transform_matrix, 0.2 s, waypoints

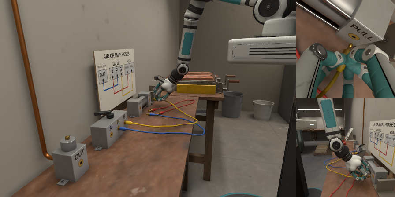R 655 -80 57, 62 19 -76, 6 -98 -19, 5, tips 0 -9 139, 7 -2 137, 5 7 138, -3 13 141, -11 -11 141. Base. Camera -12 891 380, 58 -77 -27, -80 -60 -4
matrix: 0.785 0.059 0.617 0.655 -0.074 -0.979 0.188 -0.080 0.616 -0.193 -0.764 0.057; gripper: 0.005; thumb: 0.000 -0.009 0.139; index: 0.007 -0.002 0.137; middle: 0.005 0.007 0.138; ring: -0.003 0.013 0.141; little: -0.011 -0.011 0.141
base: 0.000 0.000 0.000

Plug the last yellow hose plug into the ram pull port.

matrix: 0.775 0.077 0.627 0.661 -0.070 -0.976 0.206 -0.077 0.628 -0.204 -0.751 0.056; gripper: 0.014; thumb: 0.000 0.008 0.125; index: -0.016 0.006 0.116; middle: -0.011 -0.015 0.114; ring: 0.012 -0.016 0.113; little: 0.018 0.008 0.112
